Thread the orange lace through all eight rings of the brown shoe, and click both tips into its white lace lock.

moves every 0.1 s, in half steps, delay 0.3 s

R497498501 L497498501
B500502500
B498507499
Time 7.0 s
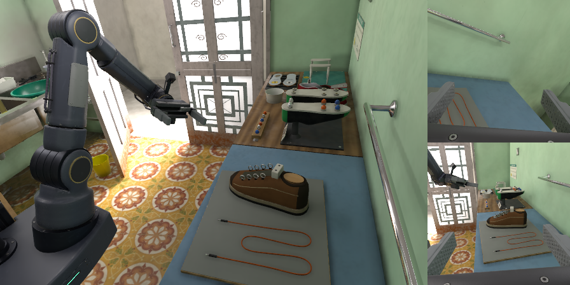C532 R443580281545507589589495455110e357529247 L473584420558507419426463444110e411518428

B496514499
L498500504 B495522498
R498498504 B494530497
B492537496
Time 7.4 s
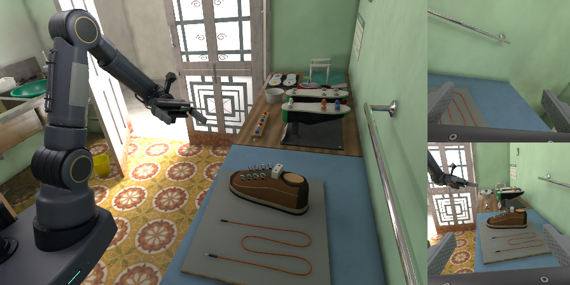C532 R444580283545507589589495455110e357529250 L473584422557507418426463444110e412518431

B490543496
B488549496
B487554496
B486560495
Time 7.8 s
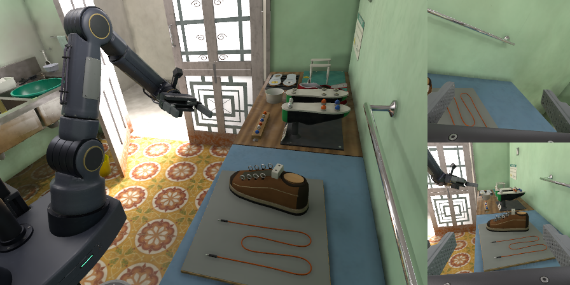C532 R448580296546507588589495454110e361529264 L479584435557507418425463445110e417518444

B486563494
B485568493
B484571493
B483573494
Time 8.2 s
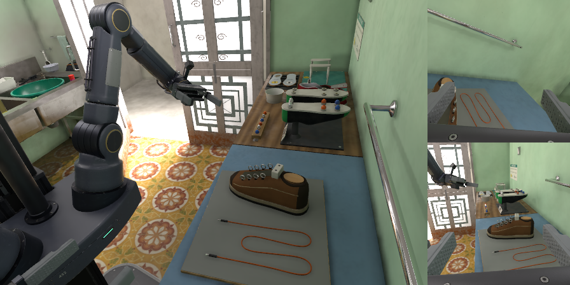C532 R454580318547507588588495453110e367529287 L487584457556507417424463446110e426518466

B483575494
B483574494
B483574493
B483572493
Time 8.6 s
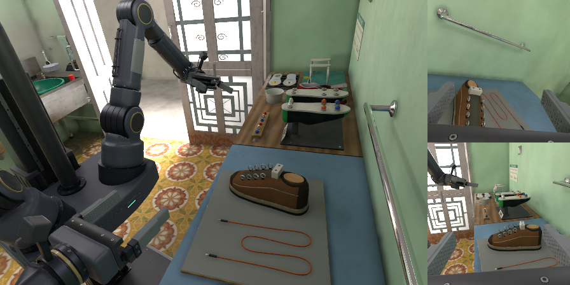C532 R462580346549507587587495451110e374529316 L498584484554507416423463448110e437518494

B484570493
B484569494
B485567494
B486562495
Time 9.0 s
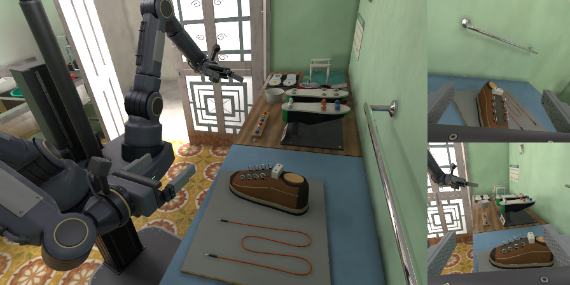C532 R471580373551507586586495450110e383529345 L509584510552507415422463449110e449518522

B487557495
B488551495
B489546495
B491541496
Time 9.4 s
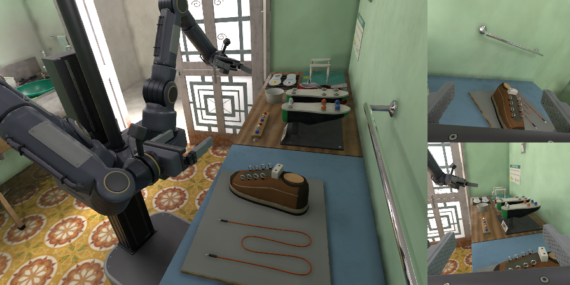C532 R480580397552507585585495448110e391529370 L520584534551507414422463450110e459518546

B492534497
B494526498
B495518499
B498511499
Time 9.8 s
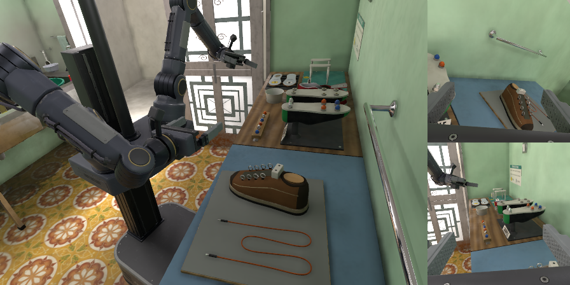C532 R485580413553507584585495447110e396529386 L527584549550507414421463451110e467518562

hold
hold
hold
hold
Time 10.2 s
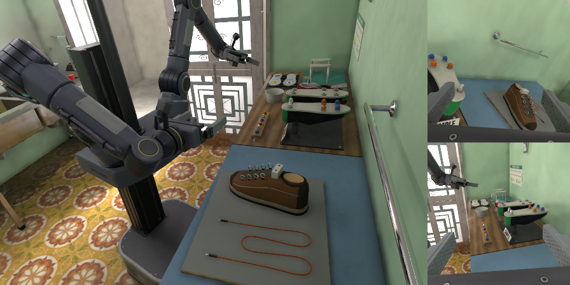C532 R487580417553507584585495447110e397529391 L529584553550507413421463452110e469518566

hold
R502502494497500503460 L531510473506502502460
R505506487496500505460 L564522443512506507460
R508508484493500506460 L582528424518510509460
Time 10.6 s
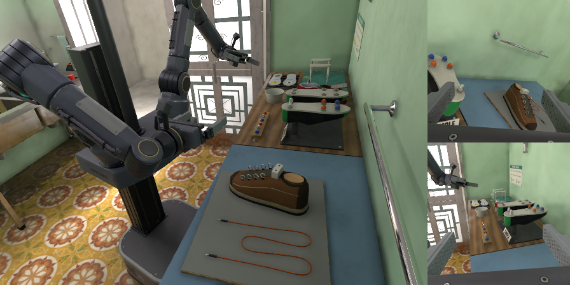C532 R487580417553507584585495447110e397529391 L529584553550507413421463451110e469518566

R508508486493500506500 L579530425520512510500
R505508487493500506460 L575530426521514508500
R506508485495500507460 L571530424521518508460
R506508485495500509470 L571532418524520509460
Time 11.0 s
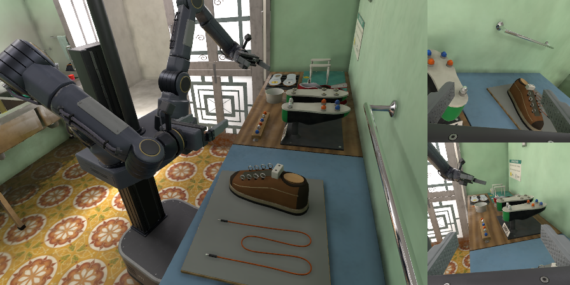C532 R489581414553513584585496447090e399529391 L544589539543519412420464453096e473520567

R508508486493500508500 L565532418525520507460
R508506486493500506500 L557532412526520505471
R506506483493500506500 L550534408526518505500
R506508485493500506500 L537536403526514505500e551524483
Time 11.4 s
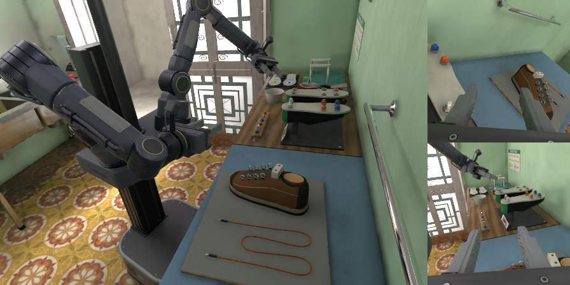C532 R490583411552519583585499447046e401529391 L559596523529535411415466459038e482525568

R506508485493500506500 L525536400525510503500
R506508485495500507500 L510534395523506502500
R506508485495500507500 L497532394521500501500
R506508485493500506500 L481530397518492498500
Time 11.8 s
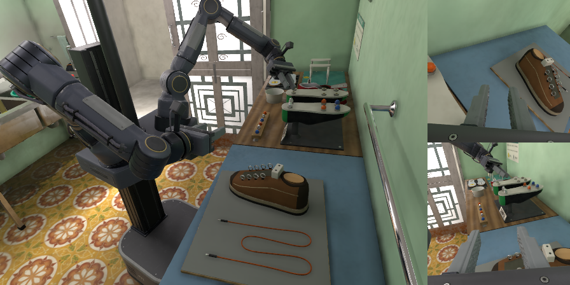C532 R492585408551525582585500447046e402530391 L567604503518551416412470463024e493530565

R506506485493500506500 L469530401514486497500
R506508485493500506500 L457528403511482498500
R508508486493500506500 L453524408511480498500
R508508486493500506500 L446522409510476497500
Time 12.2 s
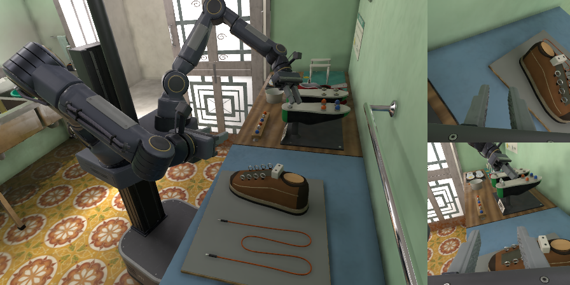C532 R494587405549531581585502448046e405531390 L565611482521561424414475456024e496528557

R506508485493500508500 L439522411508474496500
R506508485495500509500 L433522417506472496500
R508506486495500507500 L431520421506472496500e524508453
R508506486493500506500 L430520425506472496500
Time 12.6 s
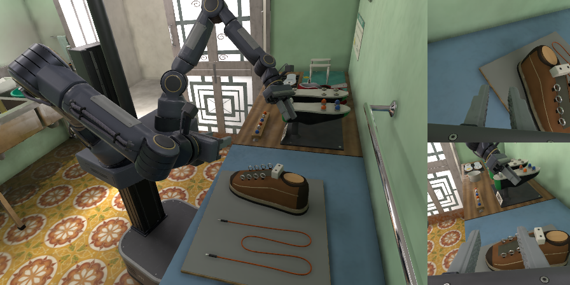C532 R496589401548537580585504447046e407532390 L554616462533566432421480442024e497526549

R508508486493500506500 L426518423506472496500
R506508485493500506500 L425520427506472496500
R506508485493500506500 L424518431506472496500
R508508486493500508500 L420516429506472496500
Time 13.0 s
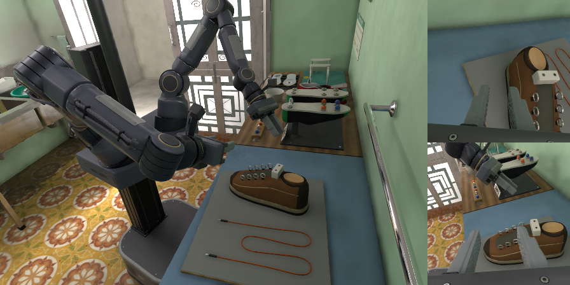C532 R497591398546542578585506447046e410533390 L540620446547567443434484427024e503528537

R508506486495500507500 L421514432507474494500
R508506486493500506500 L418516433506476496500
R505508487493500506500 L418516435506478496500
R507506488493500506500 L416514434505478498500
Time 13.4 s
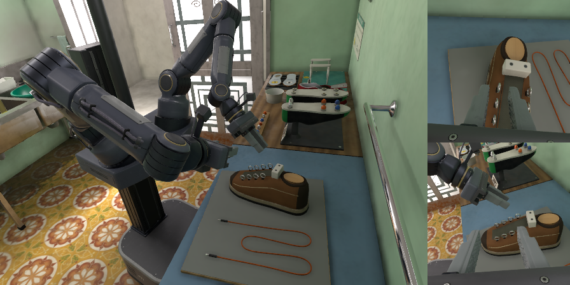C532 R499592395543548577585508447046e413534390 L524624431559568456449489415024e506533514

R508508486495500509500 L415514432505480498500
R508506486493500508500 L416514434505482498500
R507508488493500506500 L418516435506484500500
R507506488493500506500 L430524431508486501500e451552409
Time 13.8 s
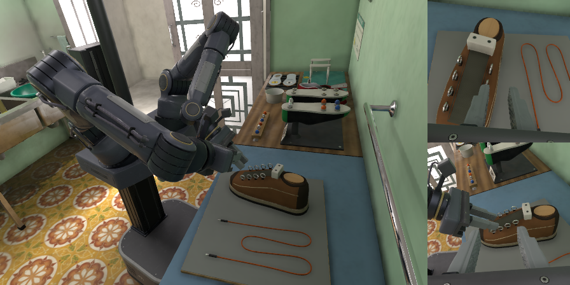C532 R501594391541553574584510447046e416536389 L507627417566568468462493408024e500540489

R507508488493500506500 L447534431507488503500e456562417
R509506486493500506500 L468554448506492502500
R509506488493500506500 L485568467504496501500
R509506488493500508500 L497580486502500501500
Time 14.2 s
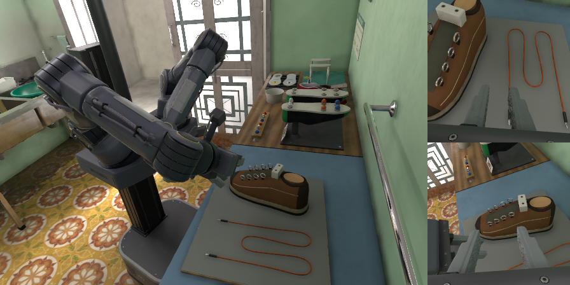C532 R502596388538558572584512446046e419538389 L492633403569570479473499404024e489550470

R506506489495500507500 L500574496
R505504493496500505500 L499548502
L499516502
hold
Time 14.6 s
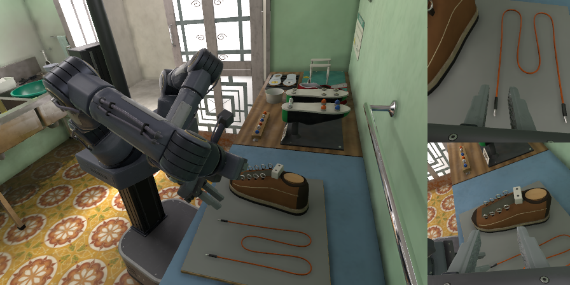C532 R504598385535563570583514446046e423540389 L490648398569571482474501403024e486561461

hold
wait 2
L500496504
R500496506
hold
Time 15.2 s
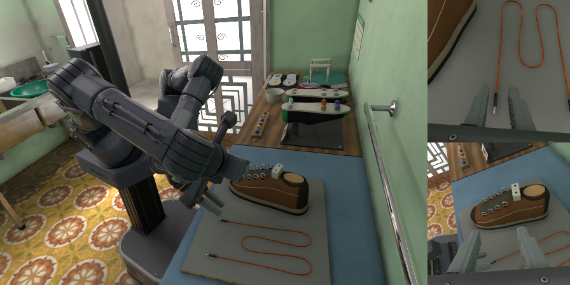C532 R504598385534564569583514446046e423540390 L490650398568571482474500403024e486562461

L499498504
hold
hold
L501512503
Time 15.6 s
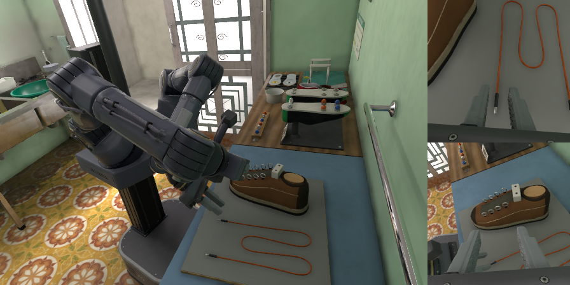C532 R504598385534564569583514446046e423540390 L490650398568571482474500403024e486562461

L501528503
L503538503500502500500
L503538503
L504534501
L499530502
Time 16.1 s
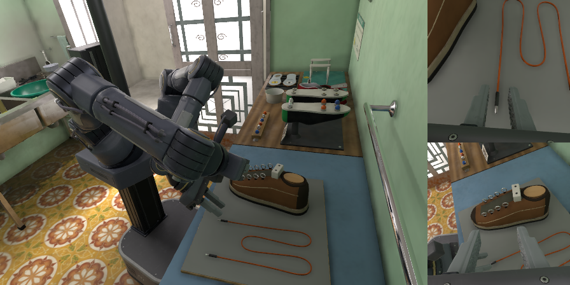C532 R504598385534564569583514446046e423540390 L490654398568571482474500403024e486565460

L499520502
L499512502
hold
hold
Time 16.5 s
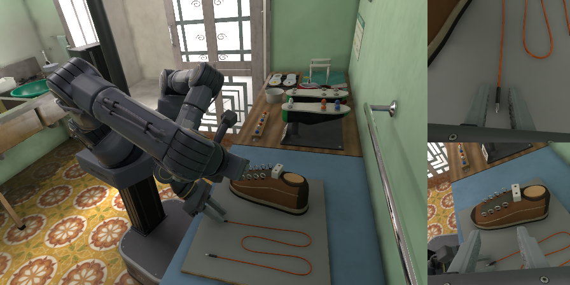C532 R504598385534564569583514446046e423540390 L491661398568571481473500404024e486569458

L501498503500500500476
hold
hold
L499498504
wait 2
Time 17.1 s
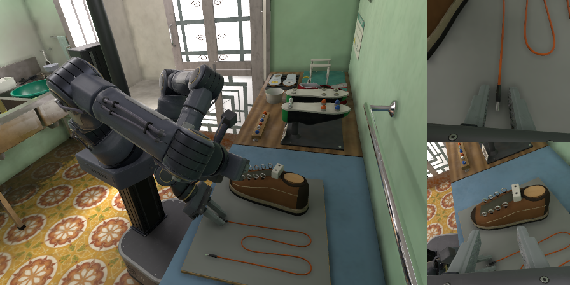C532 R504598385534564569583514446046e423540390 L491662398568571481473500404024e486570458

L499498502
hold
hold
hold
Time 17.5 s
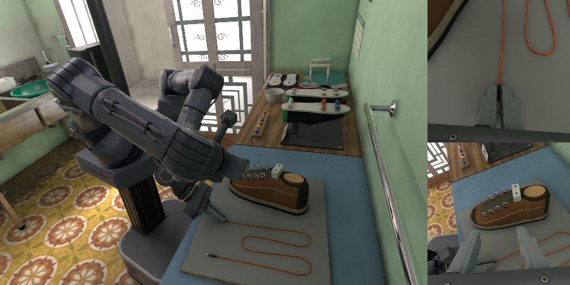C532 R504598385534564569583514446046e423540390 L491662398568571481473500404005e486570458

L501468503500504500500
L503440503501508498500
R499498504 L508434507503518497500
L513454511507530494500
L519468511507538492500
L517478511506538489500
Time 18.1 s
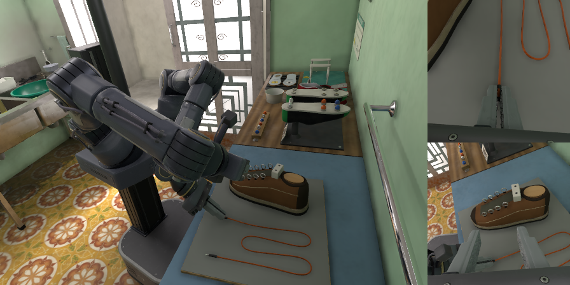C532 R504598385534564569583514446046e423540390 L491654398568570479469501405005e488563461

L517484511506538489500
L515484512508538490500
L517484513509538493500
L515484512507538492500
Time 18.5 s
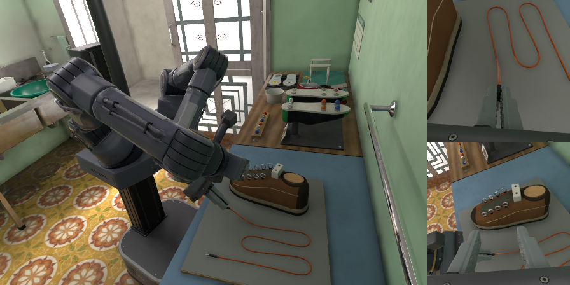C532 R504598385534564569583514446046e423540390 L495648400565568465446508416005e492555468

L517484513507538492500
L515484512507538492500
L517484513507540492500
L515484512507540492500
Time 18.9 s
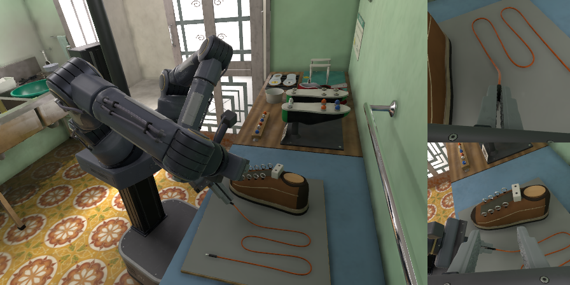C532 R504598385534564569583514446046e423540390 L498645402558566452427516434005e497550476

L514484514508538490500
R499504504499500497500 L514484514508538490500
R495528513492500488500 L512486513507538492500
R491556524483502477500 L514486514507538492500
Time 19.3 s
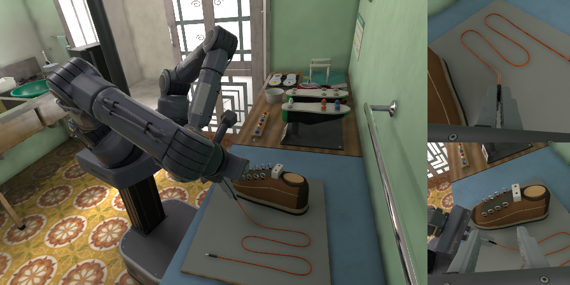C532 R504598385534564569583514446046e423540390 L501642404547566441413524458005e501544485

R487570529476502472500 L511484515505538491500
R485574529476502472500 L511484515505538491500
R487574529477500470500 L512486513507538492500
R487574529477502470500 L514486514507538492500
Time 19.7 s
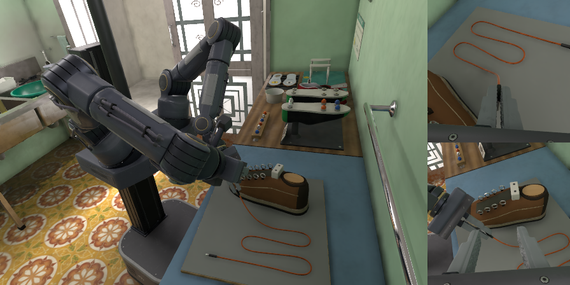C532 R503606388542565564583501445046e417536390 L504640407534567434407532484005e504540494

R489572530477502470500 L513484516507538492500
R492570533476502472500 L513484516508538490500
R505562538481500478500 L511486515508538490500
R519550546487500484500 L513486516507538492500
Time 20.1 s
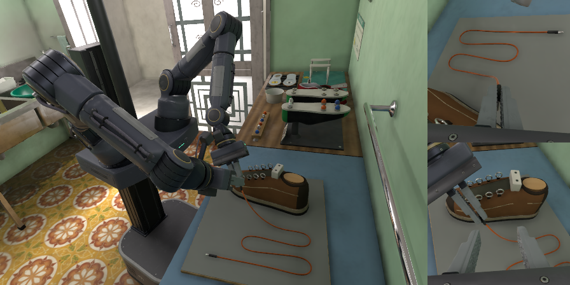C532 R501621394556564553580475446046e411536388 L507637410519569430408538512005e506537502

R534536551 L513486518507538492500
R537522548497500497500 L513486518507536492500
R525508531 L507492511504524495500
L502496505
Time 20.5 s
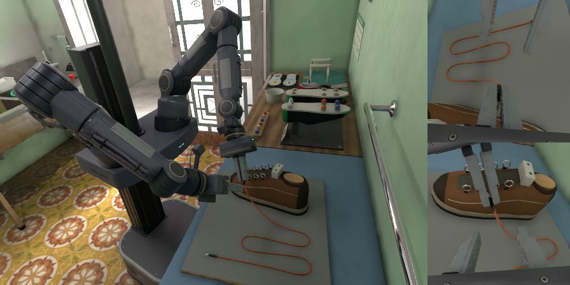C532 R503633402565561545575457450046e411542383 L510634413505572431417542538005e506535508

hold
hold
hold
hold
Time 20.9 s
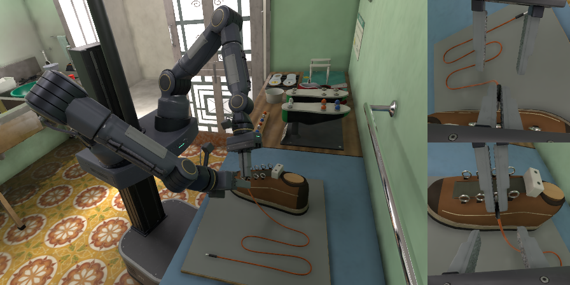C532 R507635407565561545575457450046e414543382 L511633414497574432425543550005e506535510

L498498499
L496500499
hold
R500500500
L499498502
hold
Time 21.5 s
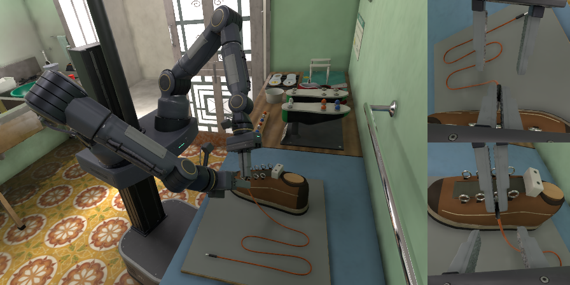C532 R507635407565561545575457450046e414543382 L511633414497574432425543550005e506535509

R502500507
R506502517499502502500
R512502524
R514502525497500501500
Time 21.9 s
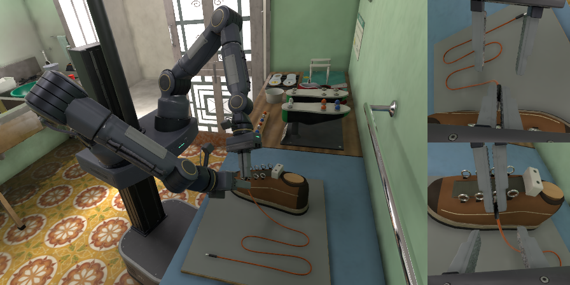C532 R508635407565561545575457450046e414544382 L511633414497574432425543550005e506535509

R511502517
R506500513
R502498507
hold
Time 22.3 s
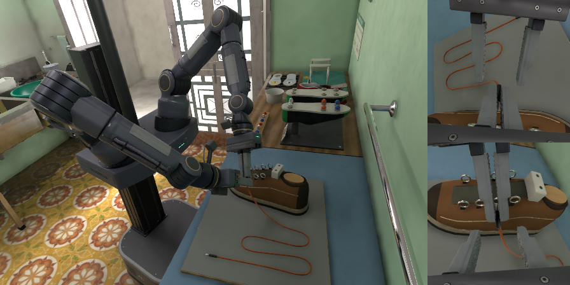C532 R510636411565562544575457450046e417544383 L511633414497574432425543550005e506535509

hold
R497498501500500500460
R497498501500500500460
R499498502500500500460
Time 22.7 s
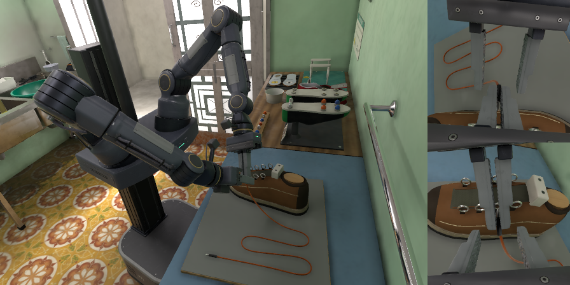C532 R511636412565562544575457450046e418544384 L511633414497574432425543550005e506535509

hold
R500498500500500500470
hold
R497500501
hold
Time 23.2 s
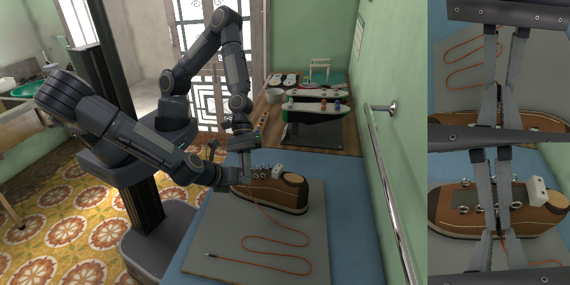C532 R511636412565562544575457450005e418544384 L511633414497574432425543550005e506535509

hold
hold
L499498502501500498510
hold
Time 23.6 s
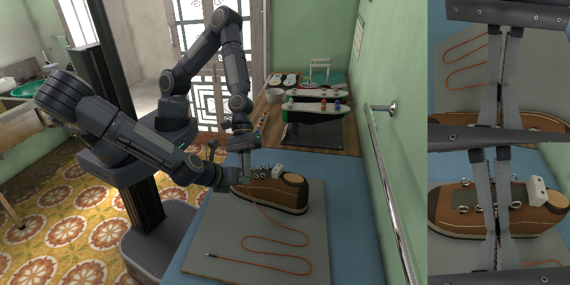C532 R511636412565562544575457450005e418544384 L511633414497574432425543550005e506535509

hold
hold
hold
hold
L500498504
